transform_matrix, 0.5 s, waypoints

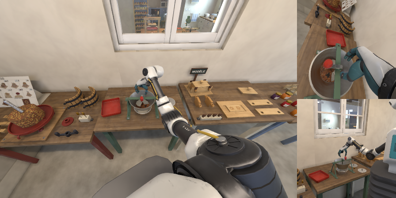R 587 -271 231, 0 0 -100, 77 64 0, 48, tips 15 15 124, 24 78 125, 7 78 125, -10 40 66, -22 39 59. Base. Head -29 47. Camera 61 -41 760, 60 -33 -73, -48 -87 0
matrix: -0.640 0.768 -0.001 0.587 0.768 0.640 0.003 -0.271 0.003 0.001 -1.000 0.231; gripper: 0.048; thumb: 0.015 0.015 0.124; index: 0.024 0.078 0.125; middle: 0.007 0.078 0.125; ring: -0.010 0.040 0.066; little: -0.022 0.039 0.059
base: 0.000 0.000 0.000
head: -0.506 0.813

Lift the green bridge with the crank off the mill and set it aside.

matrix: -0.639 0.770 0.000 0.587 0.770 0.638 0.003 -0.270 0.003 0.002 -1.000 0.223; ring: -0.010 0.040 0.065; little: -0.021 0.039 0.058
